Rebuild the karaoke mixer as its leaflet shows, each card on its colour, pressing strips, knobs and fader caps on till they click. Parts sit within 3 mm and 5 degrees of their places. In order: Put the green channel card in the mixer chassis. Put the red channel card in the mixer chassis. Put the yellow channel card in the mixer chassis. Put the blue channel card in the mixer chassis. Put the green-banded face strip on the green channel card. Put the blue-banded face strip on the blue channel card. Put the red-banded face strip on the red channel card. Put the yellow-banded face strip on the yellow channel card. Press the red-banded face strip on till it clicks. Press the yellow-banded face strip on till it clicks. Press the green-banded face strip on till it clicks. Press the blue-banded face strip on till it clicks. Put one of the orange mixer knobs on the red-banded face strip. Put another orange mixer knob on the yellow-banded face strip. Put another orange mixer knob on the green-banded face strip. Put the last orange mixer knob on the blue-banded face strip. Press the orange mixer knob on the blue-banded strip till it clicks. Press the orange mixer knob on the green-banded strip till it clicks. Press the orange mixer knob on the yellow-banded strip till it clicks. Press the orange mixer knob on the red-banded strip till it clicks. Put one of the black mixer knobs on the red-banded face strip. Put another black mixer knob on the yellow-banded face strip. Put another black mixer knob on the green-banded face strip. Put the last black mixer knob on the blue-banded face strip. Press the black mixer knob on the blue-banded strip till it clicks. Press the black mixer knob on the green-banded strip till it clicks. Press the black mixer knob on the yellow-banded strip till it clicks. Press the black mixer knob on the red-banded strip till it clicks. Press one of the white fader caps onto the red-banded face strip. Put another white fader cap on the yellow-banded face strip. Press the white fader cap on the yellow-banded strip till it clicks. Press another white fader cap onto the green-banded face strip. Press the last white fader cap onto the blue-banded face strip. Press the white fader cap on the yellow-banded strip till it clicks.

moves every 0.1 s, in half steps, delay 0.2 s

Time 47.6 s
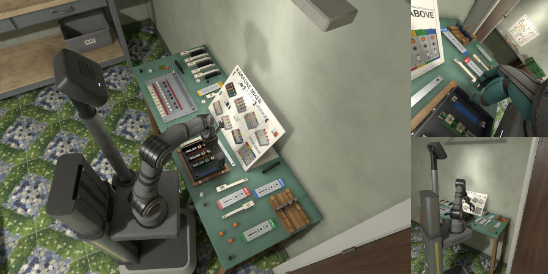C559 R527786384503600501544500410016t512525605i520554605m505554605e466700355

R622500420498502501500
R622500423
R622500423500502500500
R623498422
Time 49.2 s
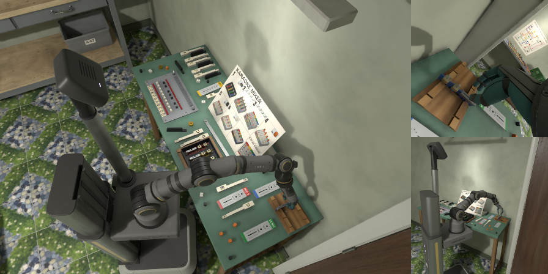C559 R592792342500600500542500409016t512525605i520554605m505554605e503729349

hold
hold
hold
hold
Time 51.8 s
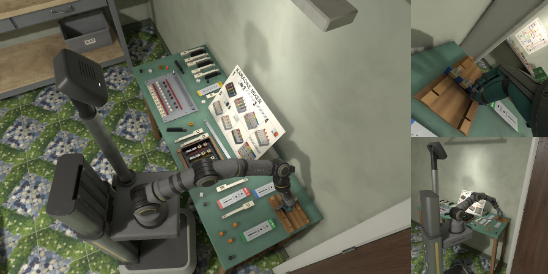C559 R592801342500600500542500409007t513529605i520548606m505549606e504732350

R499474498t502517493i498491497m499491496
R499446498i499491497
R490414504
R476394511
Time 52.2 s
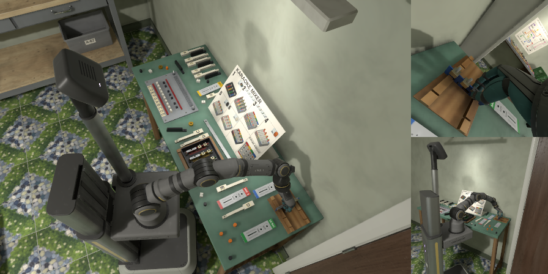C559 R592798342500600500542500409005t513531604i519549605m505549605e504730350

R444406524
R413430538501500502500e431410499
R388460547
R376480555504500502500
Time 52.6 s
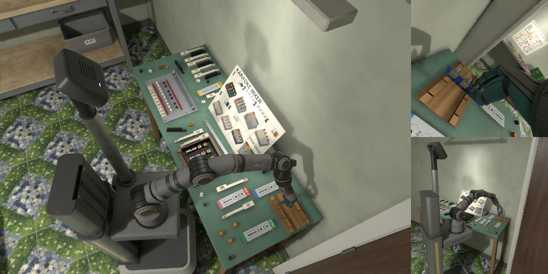C559 R587785345500600500542500409005t513531604i520549605m505549605e497720350

R372492555
R370498556
R370500556502500503500
R368500557502500503500
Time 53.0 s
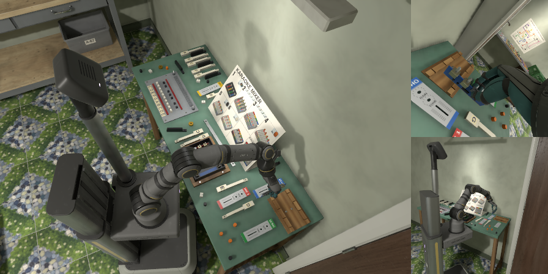C559 R566781355500600502542502409005t513531604i520549605m505549605e483707350

R368500557
R368500557502500503500
R370502556502500503500
R371502558504502502500
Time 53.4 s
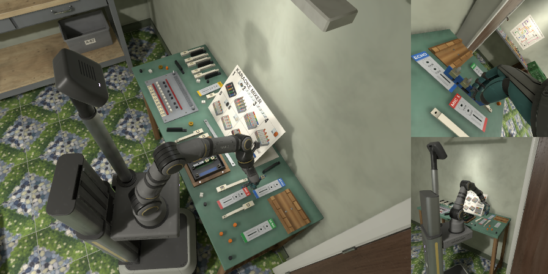C559 R548781363500600503543503410005t513531604i520549605m505549605e471700349

R371500558
R371500558504500502500
R370504556502500503500
R374512556502500503500
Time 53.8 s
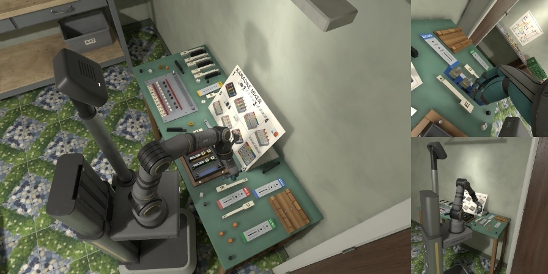C559 R526781374499600505542505410005t513531604i520549605m505549605e461697347

R392534547502500503500
R416556536
R447564521
R473560510
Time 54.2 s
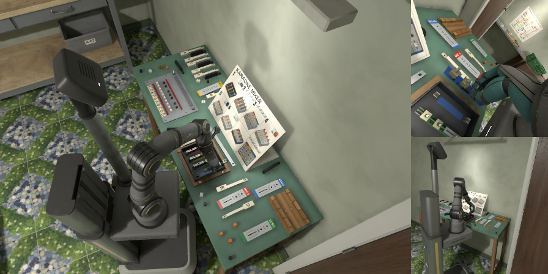C559 R508785382498600506543506410005t513531604i520549605m505549605e457696347

R490540504
hold
hold
hold
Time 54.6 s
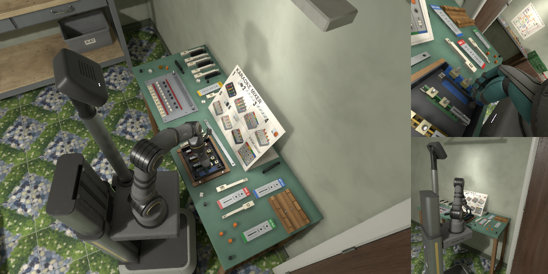C559 R505793384498600506543506410005t513531604i520549605m505549605e459697350

R501500497
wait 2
R502504499496500500500
R503508501490500499500
R504514502487500499500
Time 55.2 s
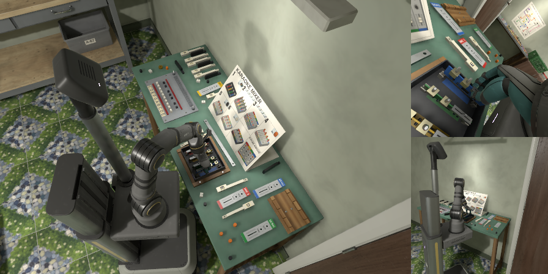C559 R504793384498600506542506410005t513531604i520549605m505549605e459697351

R504514502487500499500
R503516501
R502514499
R502512499
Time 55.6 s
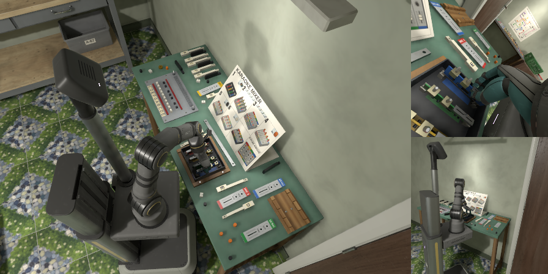C559 R505795384498600500543500409005t513531604i520549605m505549605e462699354

R504510500
R504508500502502496500
R503508498503500493500
R500508500495500489500
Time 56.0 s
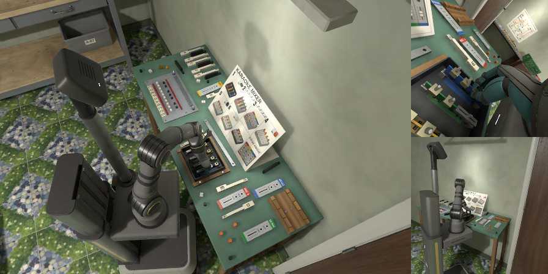C559 R505797384498600498542499409005t513531604i520549605m505549605e464700356

R498508501483500485500t501516494i498490496
R498510504472500482500
R498510504465500482500
R498512504466500484500
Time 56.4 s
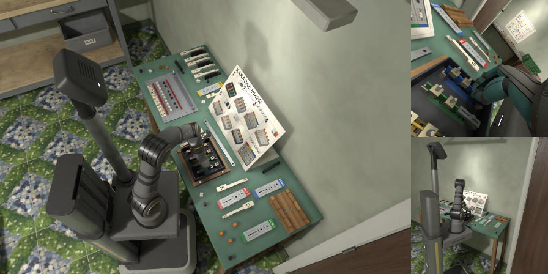C559 R505799384504600494542493410005t512531604i520548605m505548605e465701359

R497512502467500485500
R498510501475500487500
R499510498483500492500
hold
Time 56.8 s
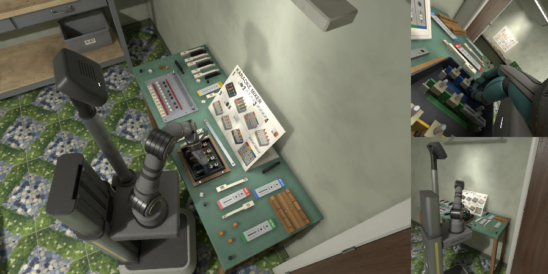C559 R505800385513596476540473413005t512531604i520548605m505548605e467706367

hold
R501504497497500499500
hold
hold
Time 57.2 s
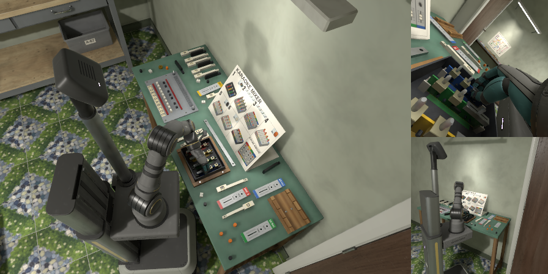C559 R505801385515594471540467414005t512531604i521549605m505549606e468708369

hold
Rt501510496i498493497m500494497
R502500499t500502499i500498499m500499499
R500498500t500499500i500501500m500501500
R498494501t500498500i500501500m500501500
R498488501t500498500i500502500m500502500
R500480500t500498500
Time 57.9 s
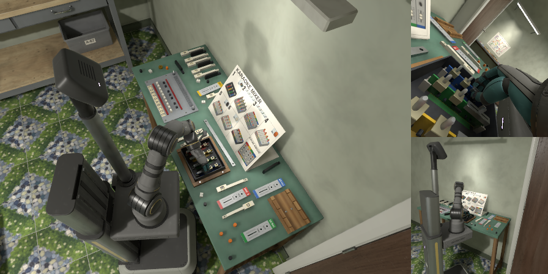C559 R505801385515594470539467414009t512529604i521551606m506551606e468708370

R502470499t500499500
R501464497
R502466496
R501472497t500499501i499500500
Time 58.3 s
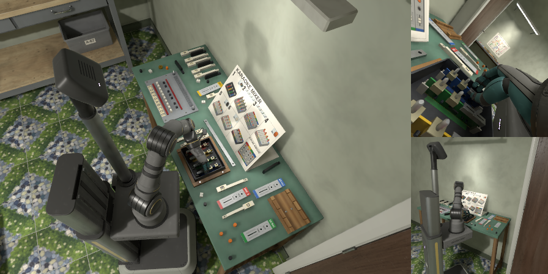C559 R505797385515594470540467414011t512528604i521552605m506552606e467706368

R502482499
R502490499
Rm500500499
hold
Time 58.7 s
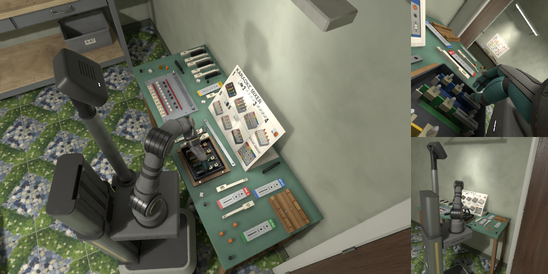C559 R504794385515594470540467414012t512527605i520552605m506552606e466705366

hold
R501498497
R502494496t501498500i500502500m500502500
R506476491t501492500i500507500m500508501
R516454480503500501500t500487500i500513500m500513501
R538442455507500503500t500483500i500516500m500516500
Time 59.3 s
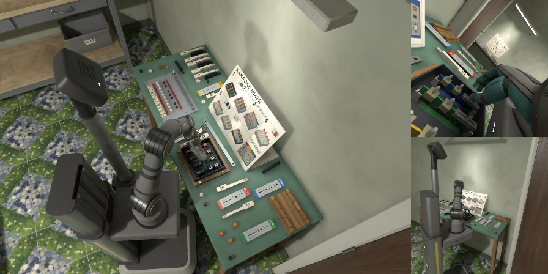C559 R505793385515594470540467414016t513525605i520554605m506554605e465705366

R560444427510500505500
R579462405511500507500
R589482394511500507500
R593496389511500507500
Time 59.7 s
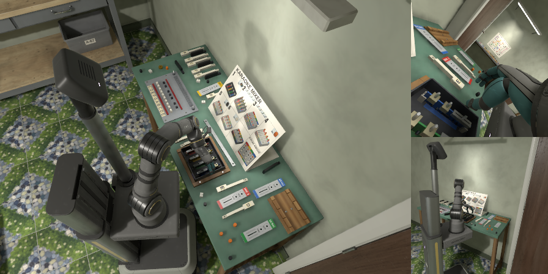C559 R514784374513596476540472413048t513509605i520569605m506570605e462699356

R594506386514500508500
R594508386514500508500
R594510386513500506500
R594510386513500506500
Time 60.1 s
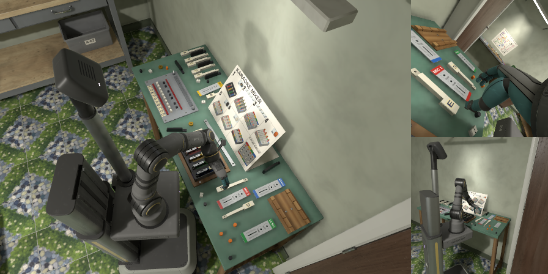C559 R526785359509598482541480411049t513509605i520570605m506570605e462697348

R594512386513500506500
R595512385513498506500
R595514385513498506500
R595518388515500505500
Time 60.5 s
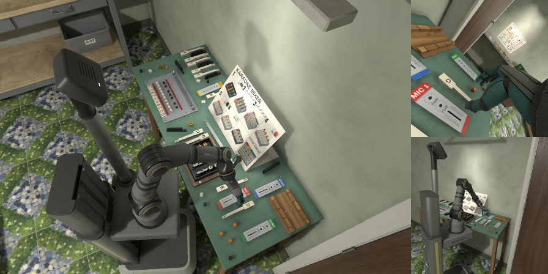C559 R542787339504599490542489410049t513508605i520570605m506570605e466698345

R593526389515500505500
R585544399513500506500
R575560412510500505500
R553566438
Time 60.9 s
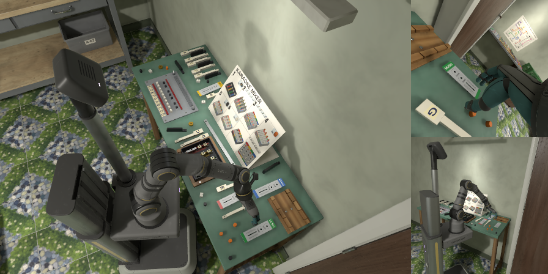C559 R556792323500600498542498409049t513508605i520570605m506570605e475701343

R531562464504500500500
R515542483
R506524494
hold
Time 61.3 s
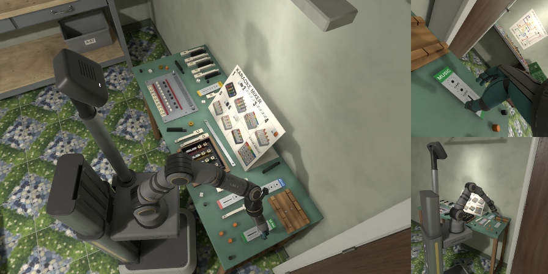C559 R561801317500600500542500409049t513508605i520570605m506570605e485706342

hold
hold
hold
R500514500
R500526500
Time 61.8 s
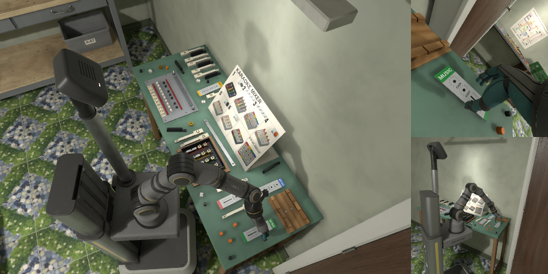C559 R561802317500600500542500409049t513508605i520570605m506570605e485707342

R500536500
R499538498
R499528498500498500500
hold
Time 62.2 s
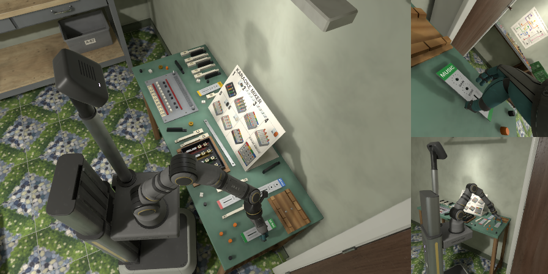C559 R561807317500600500542500409049t513508605i520570605m506570605e487709343

hold
hold
R500500500
hold
Rt500502500i500498500m500497500
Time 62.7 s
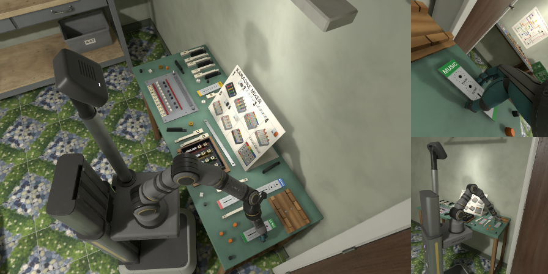C559 R561808317500600500543500410049t513508605i520570605m506570605e488709344

Rt500504500i500495500m500495500
Rt500504500
Rt500504500i500495500m500495500
Rt500504500i500495500m500495500
Rt500504500i500495500m500495500
Rt500501500i500499500m500499500
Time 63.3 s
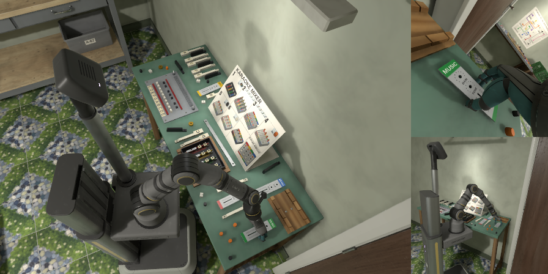C559 R561808317500600500543500410040t513512605i520564606m506564605e488709344

Rt500506499i500498499m500499499
Rt501512498i500496499m500497499
Rt501514498i499495499m499495499
R500494500t501512498i499494499m499494499
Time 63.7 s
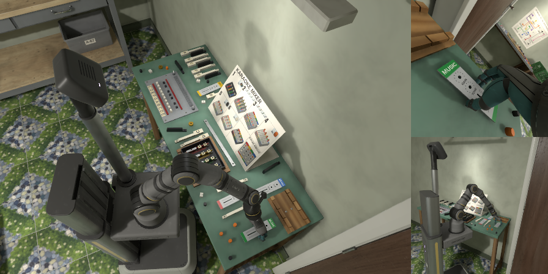C559 R561808317500600500543500410037t513514605i520563605m506563605e488709344

R502472499t501513498i499492499m499492498
R500442500
R496408505m500493498
R486388516
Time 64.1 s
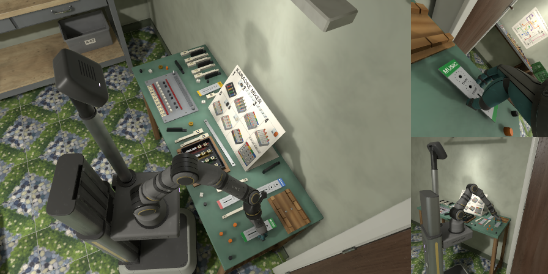C559 R561803317500600500543500410036t513514605i520563605m505563605e487708343

R464394544
R443418574
R424450598
R416474610
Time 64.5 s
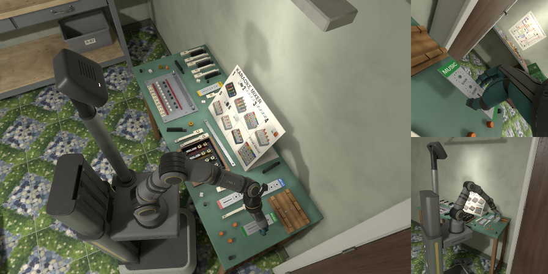C559 R556788324501600500543500410036t513514605i520563605m505563605e476701342

R412490615
R411498618
R409500619
R408500617
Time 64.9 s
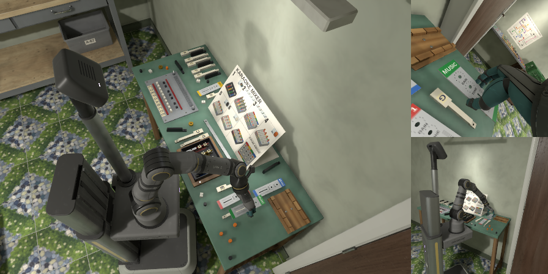C559 R542786343501600500543500410036t513514605i520563605m505563605e466698343

R408500617
R408502617
R409502619
R409502619
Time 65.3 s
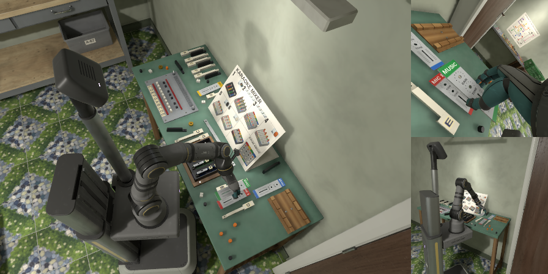C559 R530786359501600500543500410036t513514605i520563605m505563605e461696345

R409500619
R408500617t500513498
R411502613
R416506607
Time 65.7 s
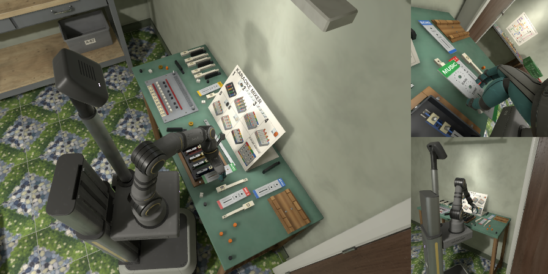C559 R514786380501600500543499410036t513514605i520563605m505563605e460697349

R433514585
R455518559
R475516532
hold
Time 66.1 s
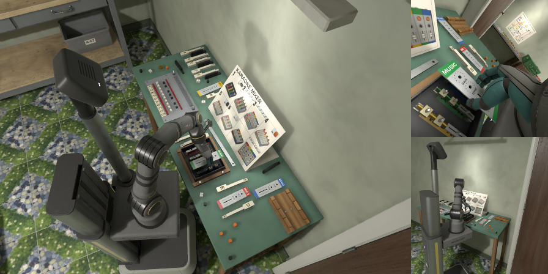C559 R504788394501600500543499410036t513514605i520563605m505563605e462699356

hold
hold
hold
hold
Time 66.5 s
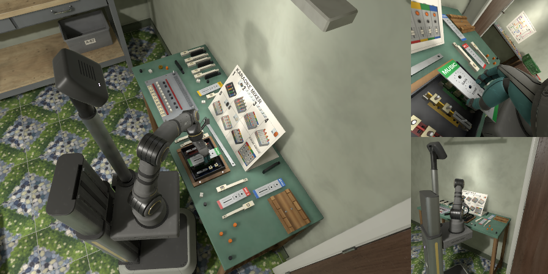C559 R503789395500600500543500410036t513514605i520563605m505563605e462700357

hold
hold
hold
R503498498
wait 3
R501514497
R501526497502500499500
R501536497501500497500
R502536499
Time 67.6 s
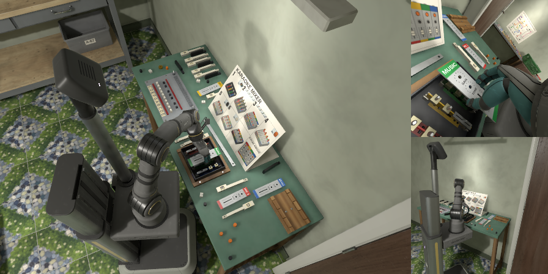C559 R504789395500600500543500410036t513514605i520563605m505563605e463700357

R501530497
R502522499
R501518497
R501512497
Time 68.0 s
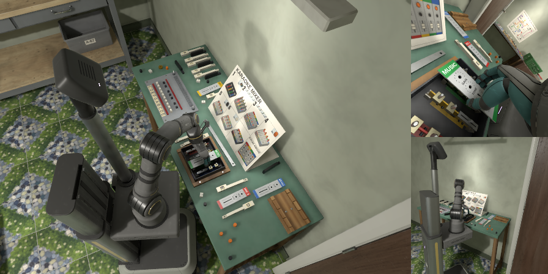C559 R504795395502600500543499410036t513514605i520563605m505563605e464701360

R501508497
hold
hold
R502500499
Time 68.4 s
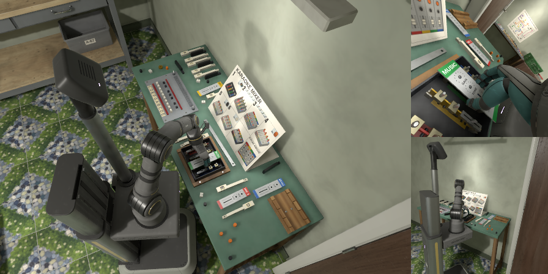C559 R504797395502600500543499410036t513514605i520563605m505563605e465702360

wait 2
Rt500507499i500496499m500497499
Rt501500500i500499500m500499500
Rt500499500i500501500m500501500
Rt500499500i500502500m500502500
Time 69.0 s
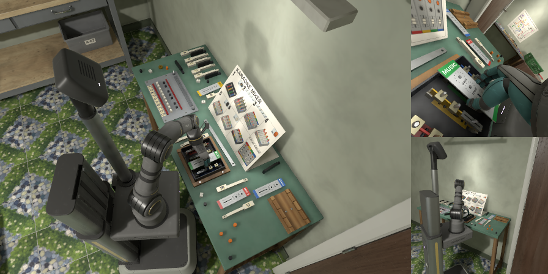C559 R504797395502600500543499410037t512513605i520563605m505563605e465702361

Rt500499500i500503500m500503500
Rt500498500i500503500m500503500
Rt500496500i500505500m500505500
Rt500497500
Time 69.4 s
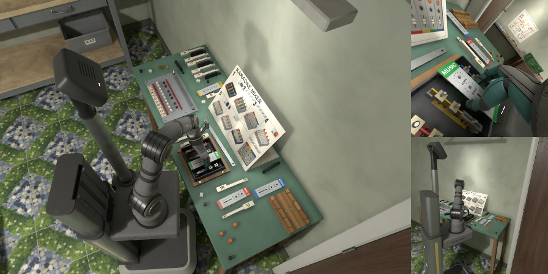C559 R504797395502600500543499410042t513511605i520566605m505566605e465702361

hold
hold
R501484497
R501458497
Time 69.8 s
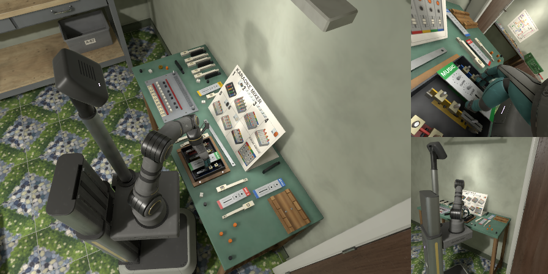C559 R504797395502600500543499410049t513508605i520569605m505569605e465702361

R503424498
R507394496
R529392486
R566414473
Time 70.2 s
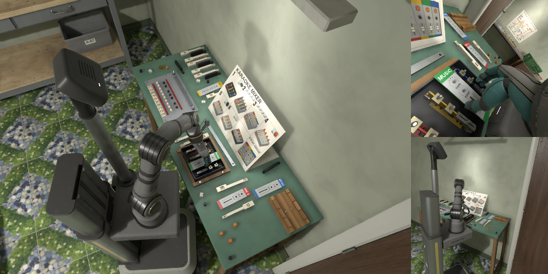C559 R504788395502600500543500410049t513508605i520570605m505570605e462700356

R601448457
R626474449
R636490445
R639496443500502500500
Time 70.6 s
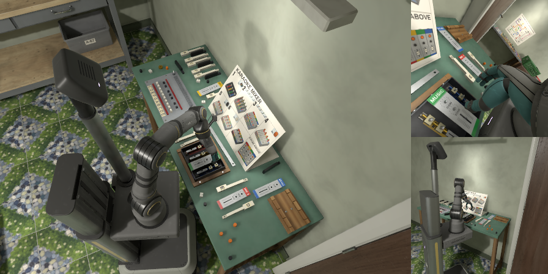C559 R519777389501600500543500410049t513508605i520570605m505570605e462698353

R641498442
R641500442
R641500442500500500500
R639500443
